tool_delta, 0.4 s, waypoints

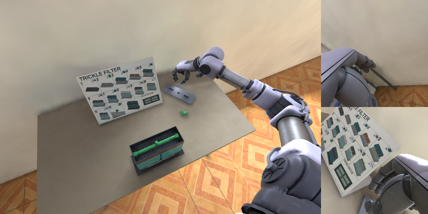R 103 579 542, -14 99 -3, -82 -10 56, 19, tips 15 31 124, 22 65 125, 5 66 125, -11 40 65, -27 37 59. L -530 507 -125, -36 93 5, 83 34 -45, 96, tips 15 12 123, 26 -105 124, 5 -106 125, -16 -106 122, -40 -102 103. Base. Head -46 57. Camera 1577, 0 84 54, 100 0 0

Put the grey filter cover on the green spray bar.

R481491528502497536504t500496501i500502500m500500501r500500501l500500501 L500500500 B500500500
